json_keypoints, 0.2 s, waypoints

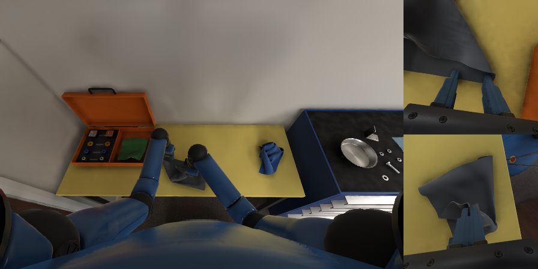R 393 47 83, 4 14 -99, -98 22 -1, 2. L 508 193 14, 0 0 -100, 26 97 0, 42. Base. Head 0 57. Camera 99 0 887, 54 0 -84, 0 -100 0
{"right": {"points": [388.6, 30.2, 201.7, 403.7, 44.5, 83.0, 382.3, 49.4, 82.9]}, "left": {"points": [507.6, 192.6, 133.7, 515.6, 222.6, 13.7, 499.7, 162.9, 13.7]}, "base": [0.0, 0.0, 0.000], "head": [0.000, 1.001]}

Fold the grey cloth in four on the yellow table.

{"right": {"points": [389.1, 30.3, 201.7, 403.1, 44.9, 83.0, 383.6, 49.2, 82.9]}, "left": {"points": [506.9, 192.7, 131.4, 514.0, 219.8, 11.4, 499.6, 165.9, 11.4]}}
